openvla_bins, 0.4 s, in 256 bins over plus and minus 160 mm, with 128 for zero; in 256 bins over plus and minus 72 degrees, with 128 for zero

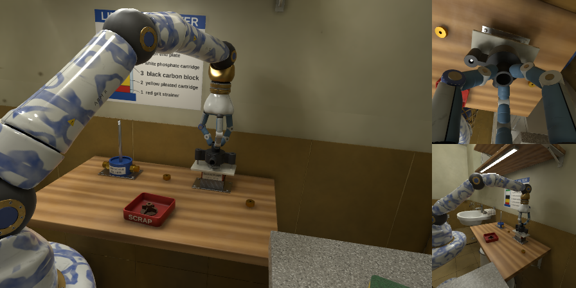R 1 -4 870, -7 95 31, 91 19 -37, 20, tips 0 -18 145, 15 8 145, -17 9 145. Base. Camera 414, 7 -95 -32

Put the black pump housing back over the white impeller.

127 135 130 128 128 128 9 128 128 128 128 128 128 128 128 128 128 128 128
